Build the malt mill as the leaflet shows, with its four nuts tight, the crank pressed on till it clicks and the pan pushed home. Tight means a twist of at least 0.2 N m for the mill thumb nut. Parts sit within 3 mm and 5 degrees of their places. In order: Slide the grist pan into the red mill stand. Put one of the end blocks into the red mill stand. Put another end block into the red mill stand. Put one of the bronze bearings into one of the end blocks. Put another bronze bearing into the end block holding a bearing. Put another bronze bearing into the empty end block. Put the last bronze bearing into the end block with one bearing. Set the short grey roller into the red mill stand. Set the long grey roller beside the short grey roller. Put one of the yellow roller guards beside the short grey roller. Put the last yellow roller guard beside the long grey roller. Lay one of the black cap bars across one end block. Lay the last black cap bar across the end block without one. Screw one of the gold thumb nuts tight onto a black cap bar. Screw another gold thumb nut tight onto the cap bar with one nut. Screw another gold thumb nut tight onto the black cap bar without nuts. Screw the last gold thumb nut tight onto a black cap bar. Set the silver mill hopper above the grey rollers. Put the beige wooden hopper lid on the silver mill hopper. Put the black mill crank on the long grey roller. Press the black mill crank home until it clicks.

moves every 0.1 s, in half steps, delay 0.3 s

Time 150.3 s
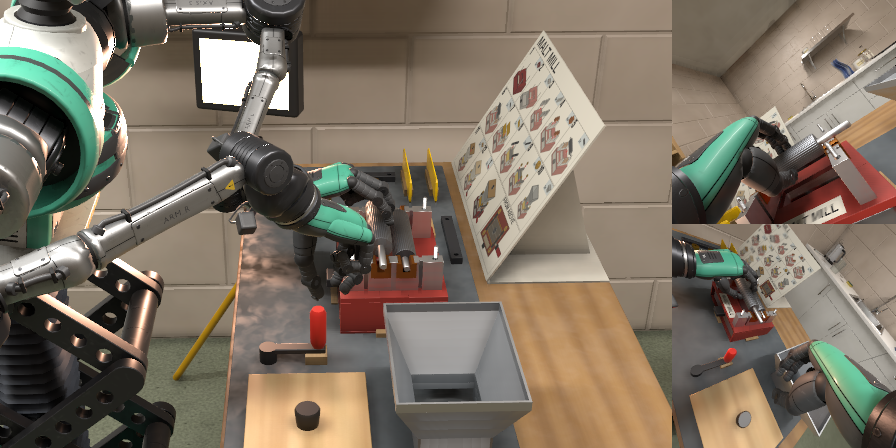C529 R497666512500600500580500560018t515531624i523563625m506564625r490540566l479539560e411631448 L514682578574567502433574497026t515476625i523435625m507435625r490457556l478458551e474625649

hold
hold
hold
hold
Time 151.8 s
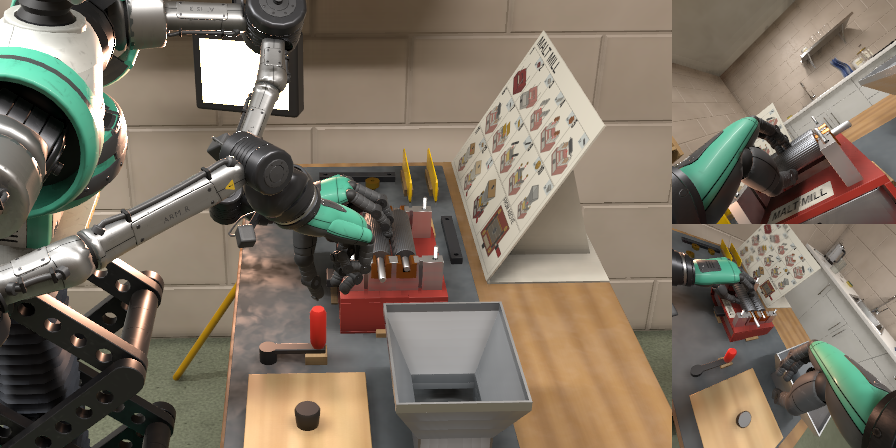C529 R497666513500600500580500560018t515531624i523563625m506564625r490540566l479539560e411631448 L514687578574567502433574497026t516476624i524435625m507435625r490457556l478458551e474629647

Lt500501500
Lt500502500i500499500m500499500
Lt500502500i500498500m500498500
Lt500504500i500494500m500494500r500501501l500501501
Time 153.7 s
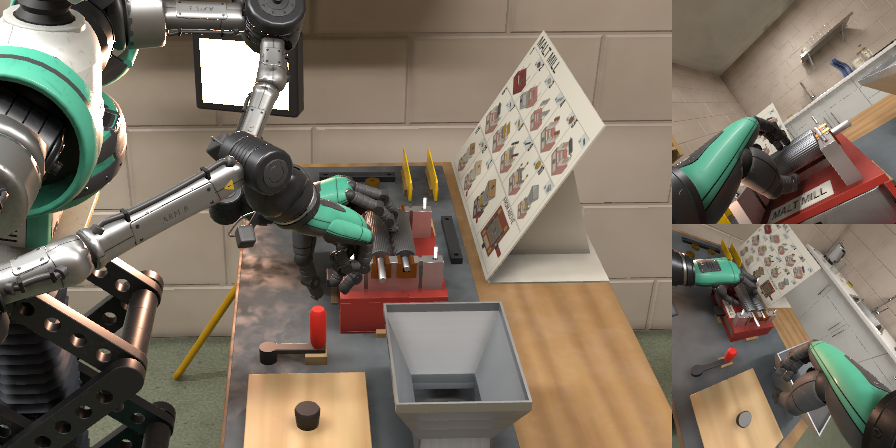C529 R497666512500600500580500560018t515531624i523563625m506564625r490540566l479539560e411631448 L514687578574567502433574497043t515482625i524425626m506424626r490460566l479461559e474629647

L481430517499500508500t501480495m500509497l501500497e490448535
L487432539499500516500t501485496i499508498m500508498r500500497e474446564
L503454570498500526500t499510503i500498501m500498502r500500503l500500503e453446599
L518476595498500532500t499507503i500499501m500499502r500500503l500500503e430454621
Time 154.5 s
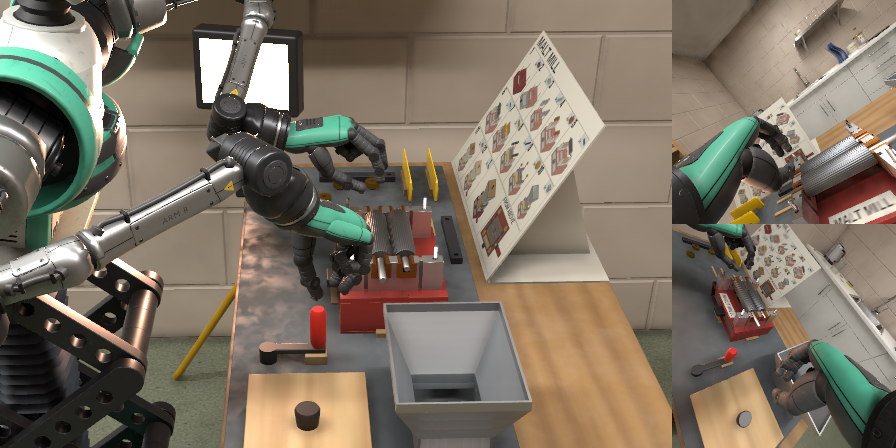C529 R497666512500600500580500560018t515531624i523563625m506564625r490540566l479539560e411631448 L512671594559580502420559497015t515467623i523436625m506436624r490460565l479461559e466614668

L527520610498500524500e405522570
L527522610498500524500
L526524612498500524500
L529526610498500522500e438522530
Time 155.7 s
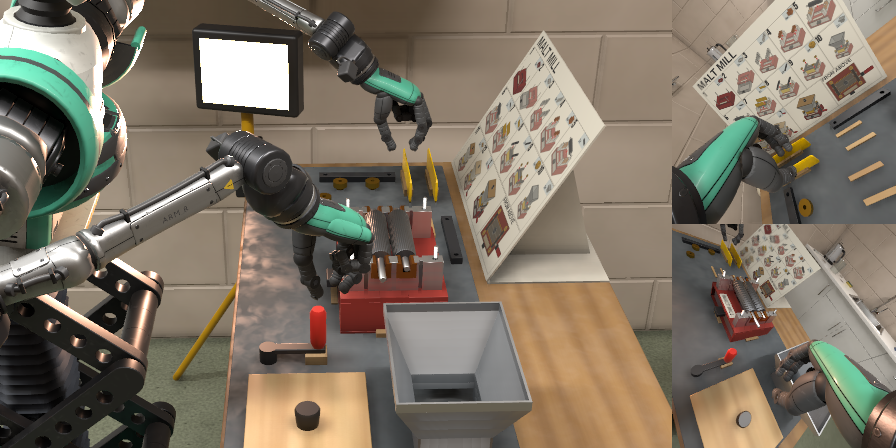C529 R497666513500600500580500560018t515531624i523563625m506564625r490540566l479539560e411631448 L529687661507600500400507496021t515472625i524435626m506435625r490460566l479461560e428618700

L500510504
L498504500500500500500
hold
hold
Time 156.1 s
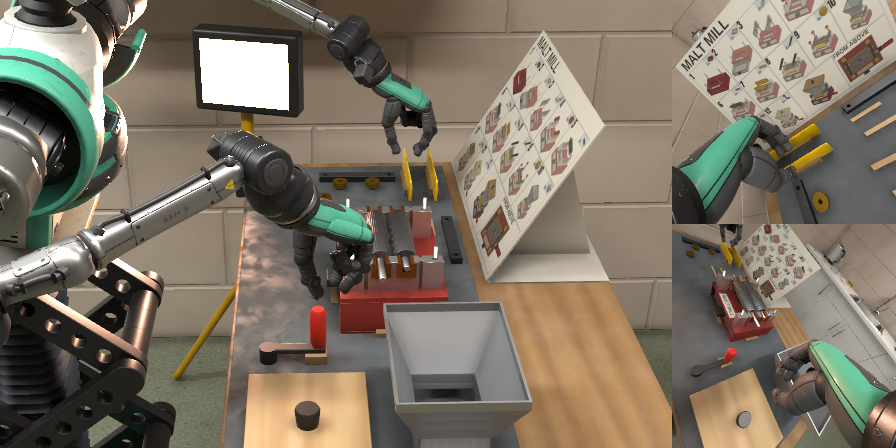C529 R497666513500600500580500560018t515531624i523563625m506564625r490540566l479539560e411631448 L531693668500600500400500496021t515472625i524435626m506435625r490460566l479461560e431619699

hold
L500504502
L502512502500500502500
L502522502
L502530500500500502500
L502532500
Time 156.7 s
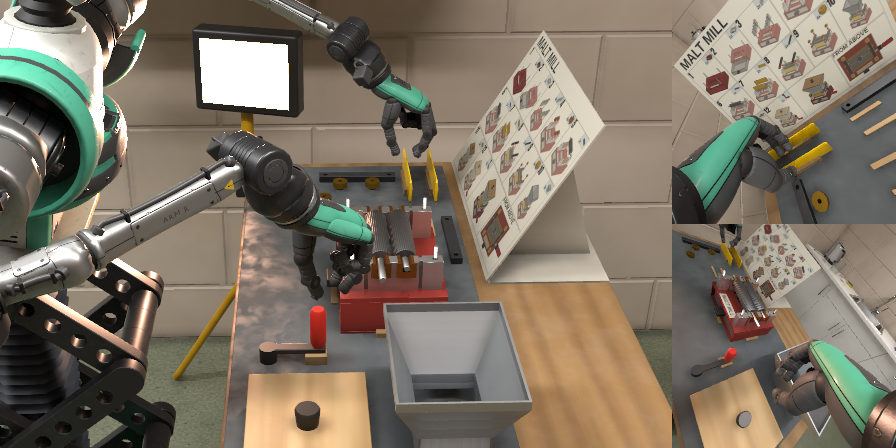C529 R497666512500600500580500560018t515531624i523563625m506564625r490540566l479539560e411631448 L531694668500600500400500496021t515472625i524435626m506435625r490460566l479461560e431619698

L502526500
L500518500
L498510500
hold
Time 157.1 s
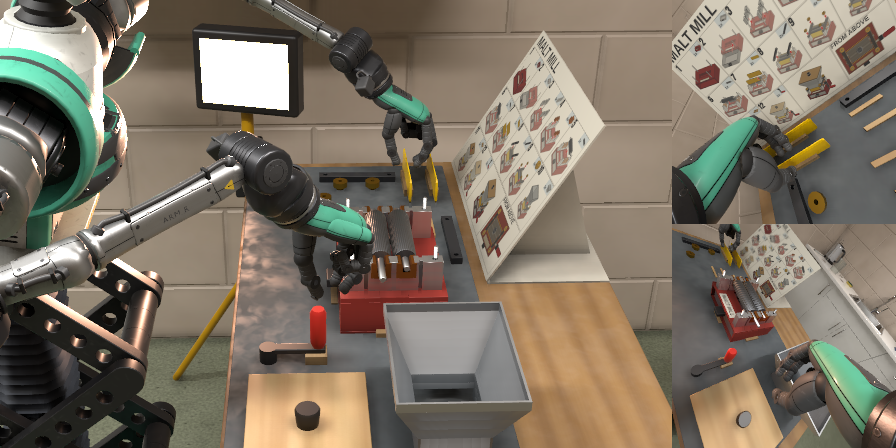C529 R497666513500600500580500560018t515531624i523563625m506564625r490540566l479539560e411631448 L531699668499600500400499496021t515472625i524435626m506435625r490460566l479461560e434620698

hold
hold
Lt500493500i500506500m500505500
hold
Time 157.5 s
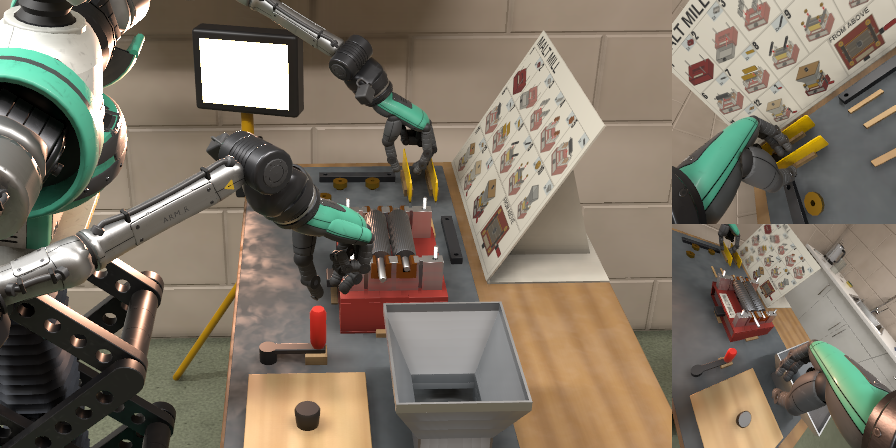C529 R497666513500600500580500560018t515531624i523563625m506564625r490540566l479539560e411631448 L531702669499600500400499496021t515472625i524435626m506435625r490460566l479461560e434621697

Lt500493500i500506500m500506500
Lt500494500i500506500m500506500
Lt500495500i500506500m500505500
Lt500495500i500507500m500506500
Lm500506500
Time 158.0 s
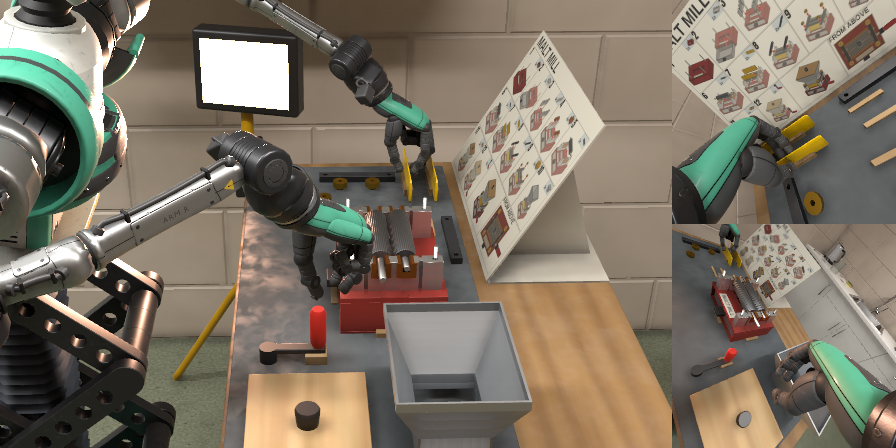C529 R497666512500600500580500560018t515531624i523563625m506564625r490540566l479539560e411631448 L531702669499600500400499496010t515465625i524441626m506440626r490460566l479461560e434621697

Lt500494498i499503498m500502499
Lt501488495i498505497m500503497r500500498l500500498
Lt501483493i498507496m499505496r500500497l501500497
Li498508497r500500497
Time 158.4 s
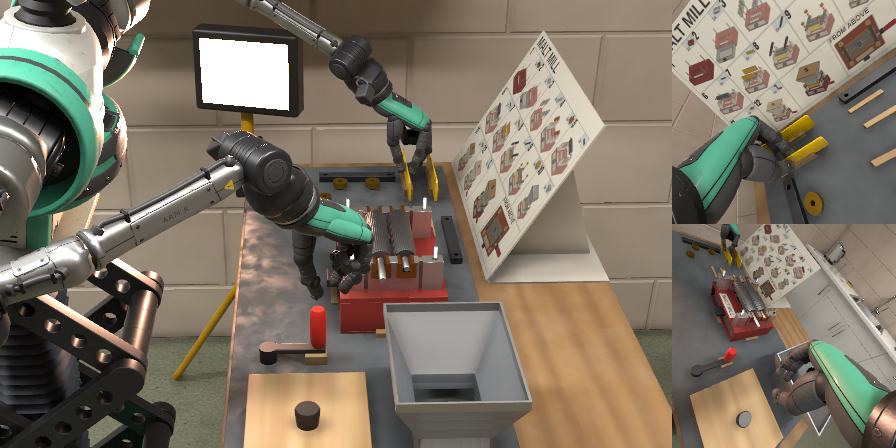C529 R497666512500600500580500560018t515531624i523563625m506564625r490540566l479539560e411631448 L531702669499600500400499496001t515462626i525446627m507446626r490460566l479461560e434621697

Lr500500497l501499497
Lr500500497
Lr500500497l500500498
Lt502486495r500500497l500500498
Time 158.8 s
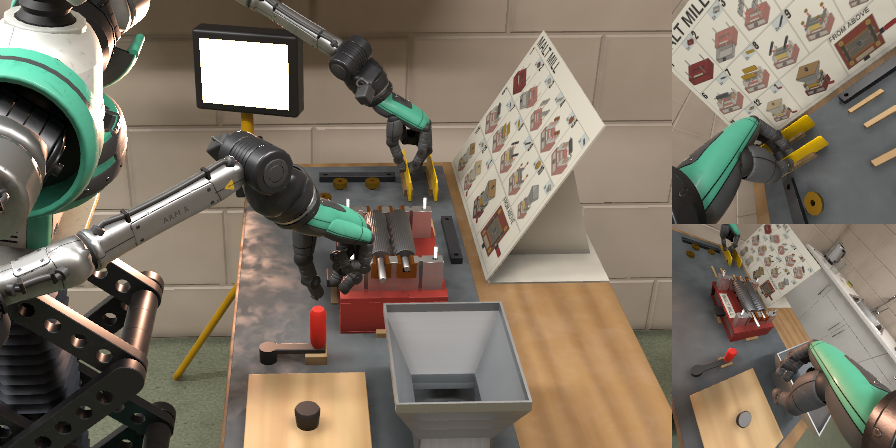C529 R497666513500600500580500560018t515531624i523563625m506564625r490540566l479539560e411631448 L531702669499600500400499496000t515460624i525446626m506445625r490460563l479461557e434621697

L500494500
L500486500r500499497l500499498
L501472492
L500456476
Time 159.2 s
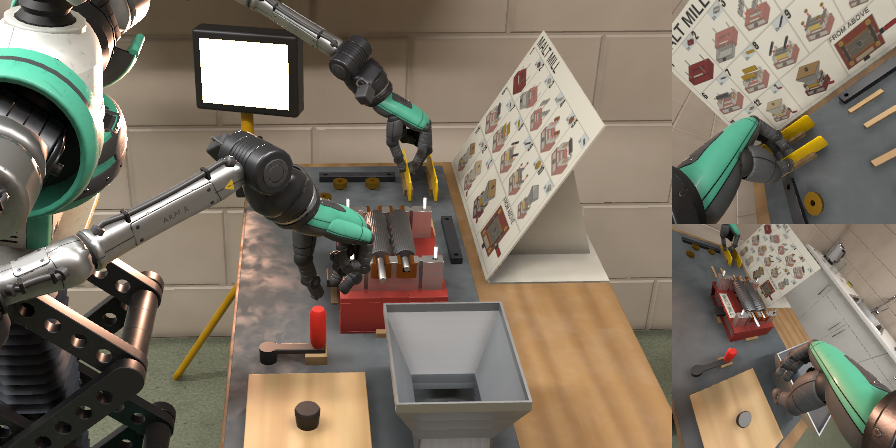C529 R497666513500600500580500560018t515531624i523563625m506564625r490540566l479539560e411631448 L531702669499600500400499496000t515460624i524446626m506445625r490460560l479460554e434621697

L501442454r499499499l500499498
L501436430
L500436412
L500436406r500498499
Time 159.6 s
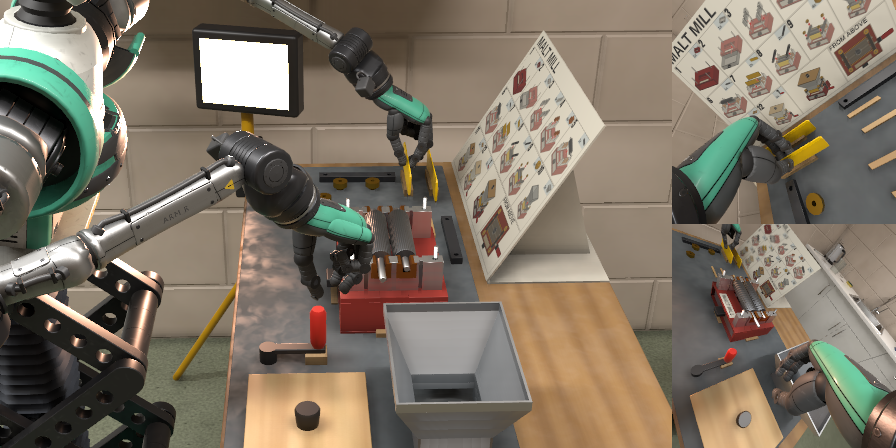C529 R497666513500600500580500560018t515531624i523563625m506564625r490540566l479539560e411631448 L531697667499600500400499496000t515460624i524446626m506445625r490459557l479459552e433620698

L501438404e536468478
L501440402e544464471
L501440400e544464467
L499446400e547470463
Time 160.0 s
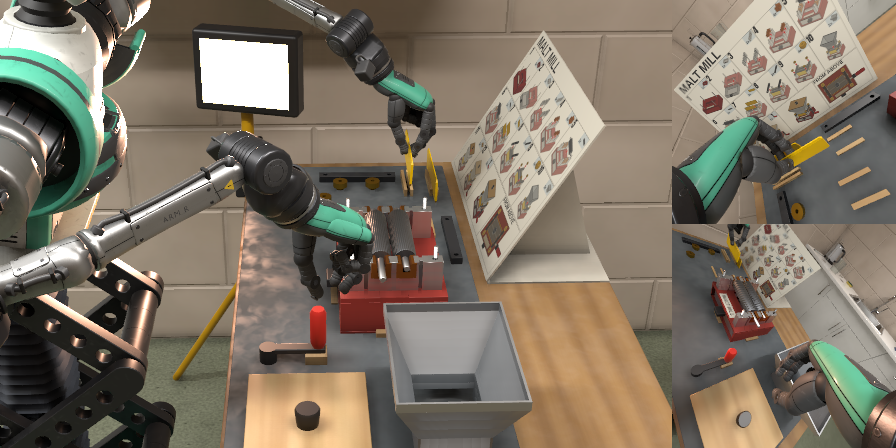C529 R497666512500600500580500560018t515531624i523563625m506564625r490540566l479539560e411631448 L531684650499600500400499496000t515460624i524446626m506445625r490458556l478458551e437616696

L501446400e549468457
L499452396e554468448
L499456394e552466443
L499464394
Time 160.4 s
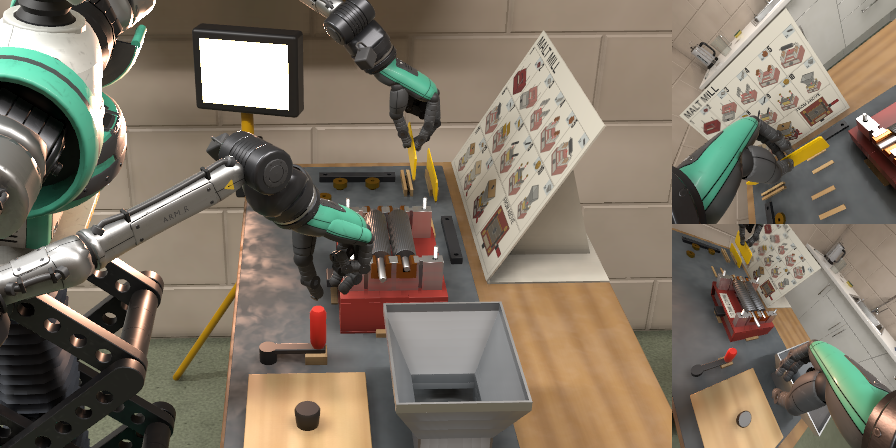C529 R497666512500600500580500560018t515531624i523563625m506564625r490540566l479539560e411631448 L530672630499600500400499496000t515460624i524446626m506445625r490457556l478458551e446609689

L501472392500500498500
L500488390
L499508394e549488421
L501532402
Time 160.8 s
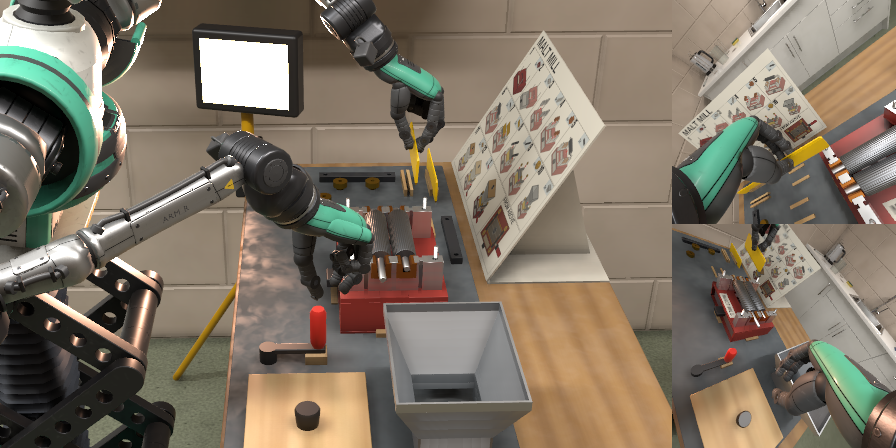C529 R497666512500600500580500560018t515531624i523563625m506564625r490540566l479539560e411631448 L529663608499600500400499496000t515460624i524446626m506445625r490457556l478458551e456603677

L499548424
L499554450
L500544474i497509497m500507497
L499528490
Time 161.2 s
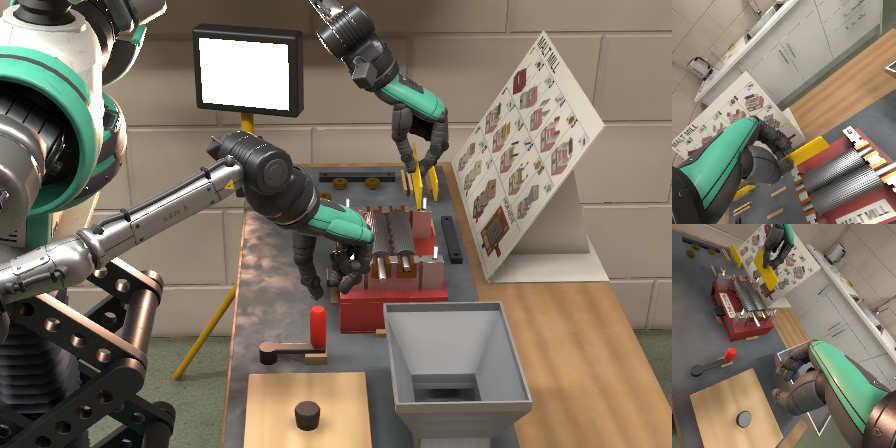C529 R497666512500600500580500560018t515531624i523563625m506564625r490540566l479539560e411631448 L529664587500600500400500496000t515460624i524446626m506445625r490457556l478458551e466601661

L500510500
L500502502
hold
hold
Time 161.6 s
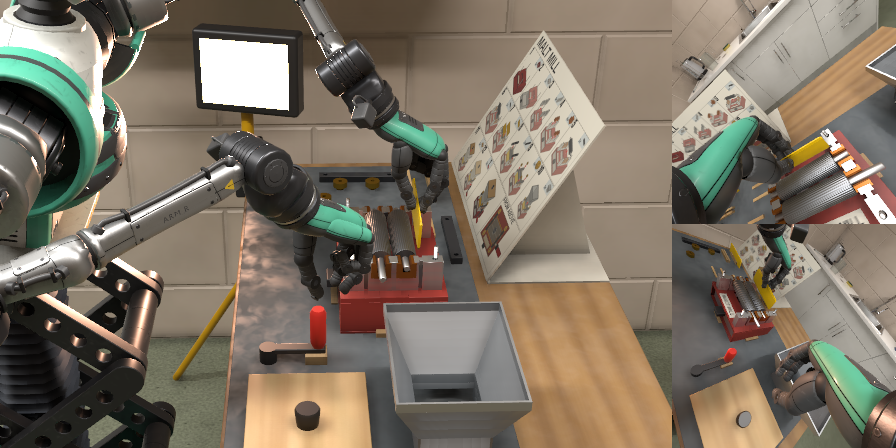C529 R497666513500600500580500560018t515531624i523563625m506564625r490540566l479539560e411631448 L529674579499600500400499496000t515460624i523446626m506445625r490457556l478458551e470605655

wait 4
L498500500498498494500
L498500500499496488500
L496502500499498490500
L498502500
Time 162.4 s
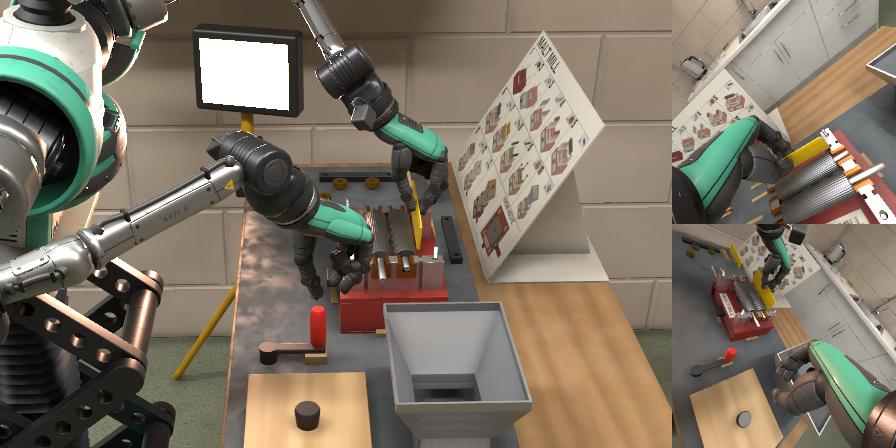C529 R497666512500600500580500560018t515531624i523563625m506564625r490540566l479539560e411631448 L529674579500600500400500496000t515460624i523446626m507445625r490457556l478458551e470605655

L498504500
L500506500
L500506500
L500506500
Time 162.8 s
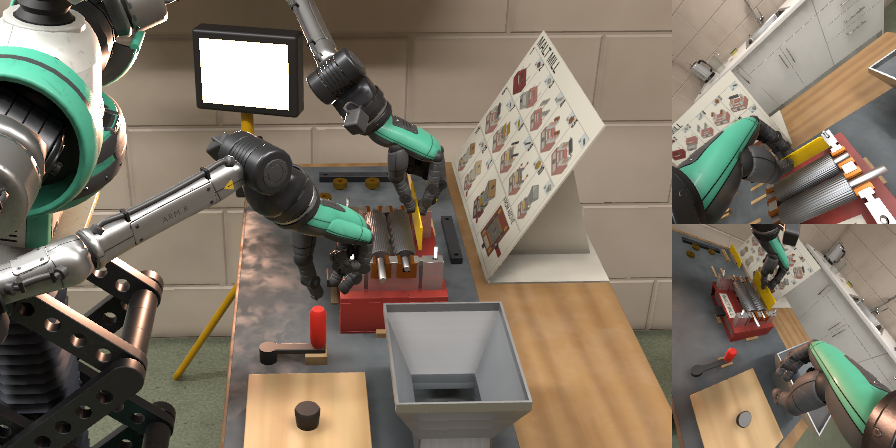C529 R497666512500600500580500560018t515531624i523563625m506564625r490540566l479539560e411631448 L528674579506600499400506494000t515460624i523446626m507445625r490457556l478458551e470606656

L498504500e500498498
Le500496496
L498502500
L500502500
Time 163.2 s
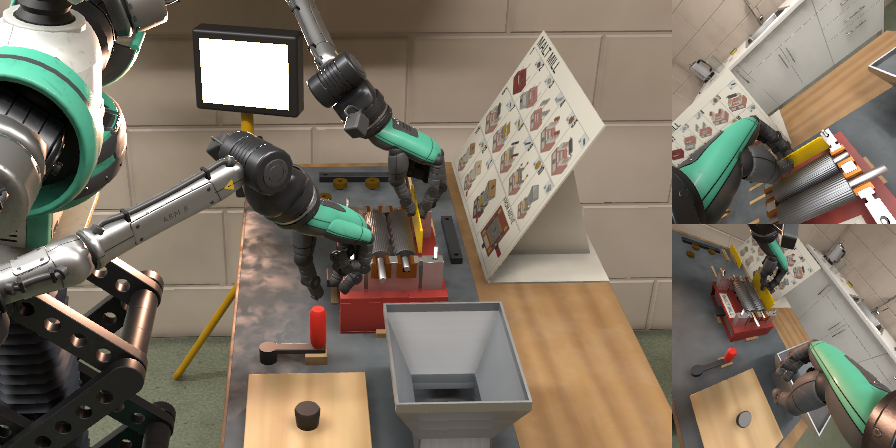C529 R497666512500600500580500560018t515531624i523563625m506564625r490540566l479539560e411631448 L529676579506600499400505495000t515460624i523446626m507445625r490457556l478458551e470606656

L502502500
L502502500
hold
L498504500
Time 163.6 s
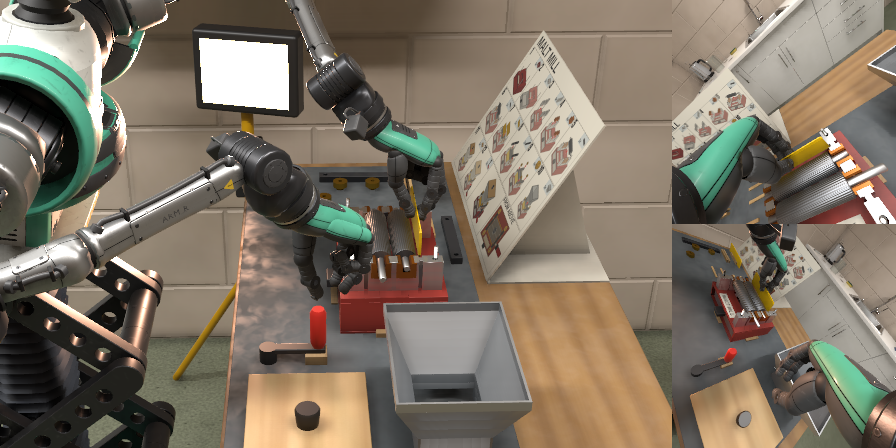C529 R497666512500600500580500560018t515531624i523563625m506564625r490540566l479539560e411630448 L528676579506600499400506494000t515460624i523446626m507445625r490457556l478458551e470606655

L498508500
L498512500
hold
L500502500
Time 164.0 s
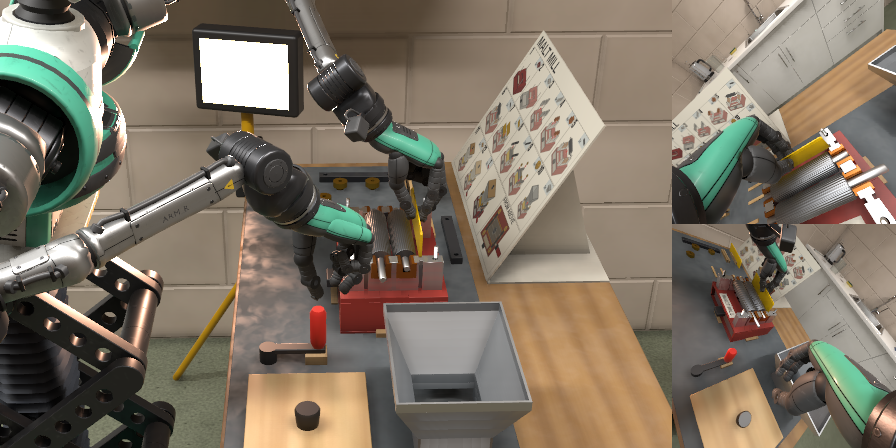C529 R497666512500600500580500560018t515531624i523563625m506564625r490540566l479539560e411630448 L529677579506600499400505494000t515460624i523446626m507445625r490457556l478458551e470606655

hold
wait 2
L500500500
L500504500
L500508500
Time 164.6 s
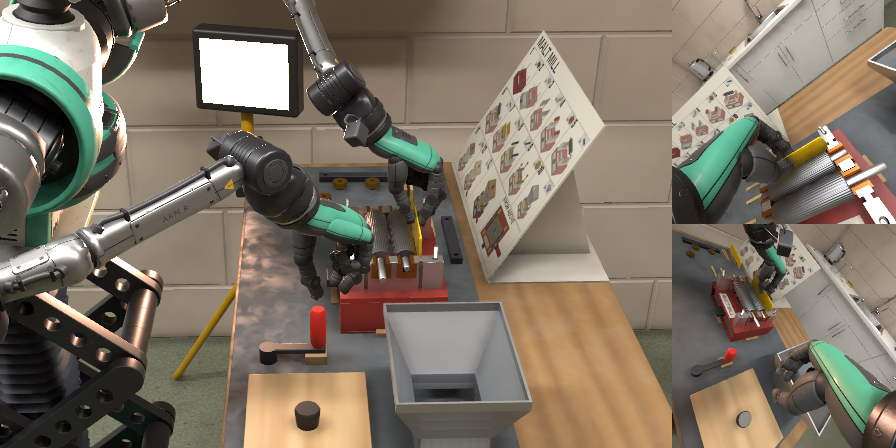C529 R497666512500600500580500560018t515531624i523563625m506564625r490540566l479539560e411630448 L528679579506600499400505495000t515460624i523446626m507445625r490457556l478458551e470607655

L500512500
L500510500
L498508500
hold
hold
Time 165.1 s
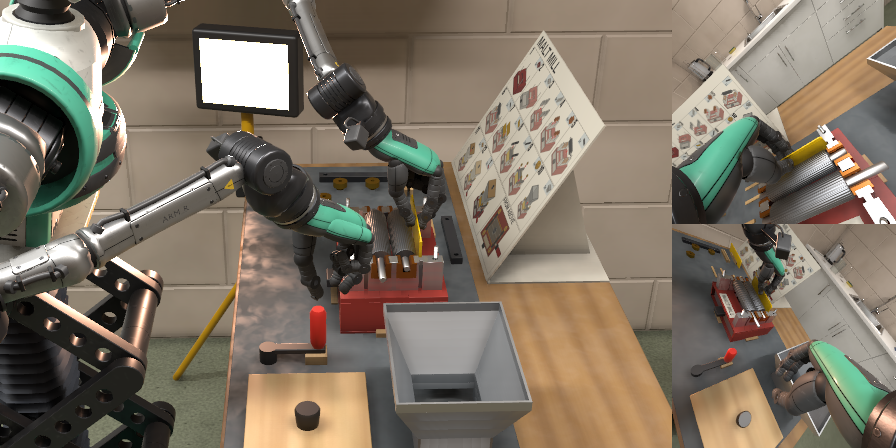C529 R497666512500600500580500560018t515531624i523563625m506564625r490540566l479539560e411630448 L529680579506600499400506495000t515460624i523446626m507445625r490457556l478458551e471608655

hold
hold
hold
Lt501493498i499504498m499504498
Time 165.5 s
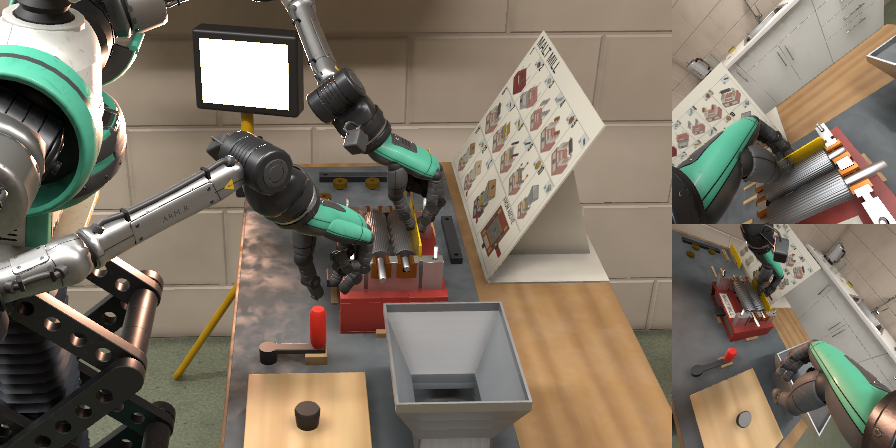C529 R497666512500600500580500560018t515531624i523563625m506564625r490540566l479539560e411630448 L528681579506600499400505495000t515460624i523446626m507445625r490457556l478458551e471609655

Lt500499500i500501500m500501500
Lt500501500i500499500m500499500
Lt500501500i500498500m500498500
Lt500502500i500498500m500498500
Lt500503500i500497500m500497500
Lt500507500i500495500m500495500r500502503l500501503
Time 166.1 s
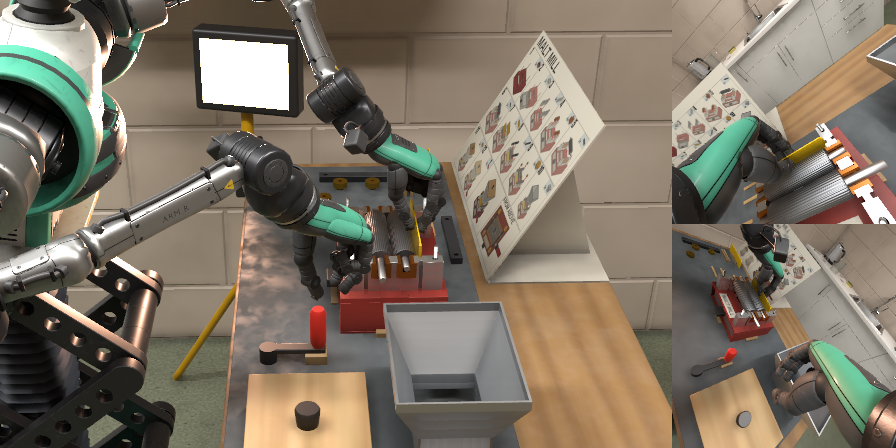C529 R497666512500600500580500560018t515531624i523563625m506564625r490540566l479539560e411630448 L528681579506600499400506495001t515461625i524445626m506444626r490457556l478458551e471609655

Lt500508500m500497500r500503504
Lt500508500i500498499r500502506l501502506
Lt500507500r500500504l501501503
Lt500506501r500500503l500500502
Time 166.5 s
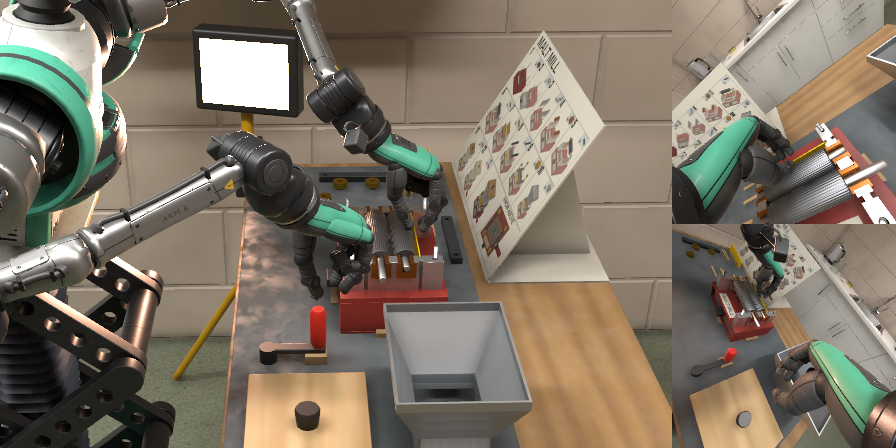C529 R497666512500600500580500560018t515531624i523563625m506564625r490540566l479539560e411630448 L528681579506600499400506495006t515463624i523441626m506441626r490457557l478459551e471609655

Lr500500502l500500502
Lr500500502
Lr500500502
Lt501503501r500500502l500500502
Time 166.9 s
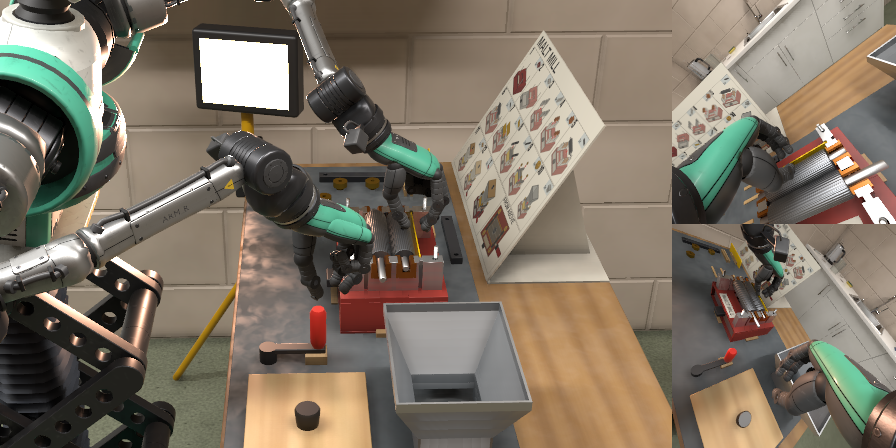C529 R497666512500600500580500560018t515531624i523563625m506564625r490540566l479539560e411630448 L528681579506600499400506495014t515468623i523439625m506439626r490459562l479460556e471609655

Lt501502501
hold
hold
L500494500t501501501l501500500
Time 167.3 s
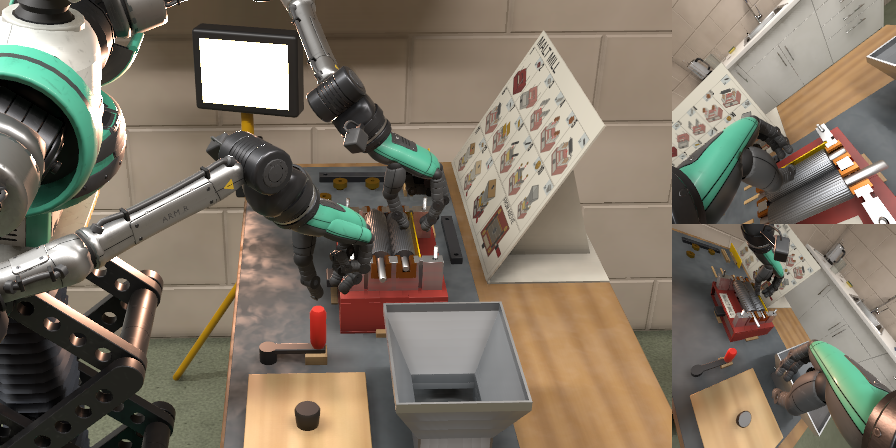C529 R497666512500600500580500560018t515531624i523563625m506564625r490540566l479539560e411630448 L528681579506600499400505495015t515469624i523439625m506439626r490459565l478461558e471608655

L500484502t500504500i500496500m500496499
L503470514e491482511
L504462532t500501500m500496500e482478529
L508466563500500502500t500499500i500498500e473482548
